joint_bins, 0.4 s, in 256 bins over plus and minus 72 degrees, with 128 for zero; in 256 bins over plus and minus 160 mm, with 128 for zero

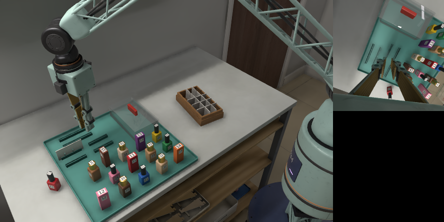R joints -6 45 78 0 58 124, 930 97 123, -2 -1 -100, -89 46 1, 20. Torso joints 23. Base. Camera 528 831 827, 11 -76 -64, -99 -13 -2

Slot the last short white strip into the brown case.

126 136 117 128 131 157 29 128 128 128 128
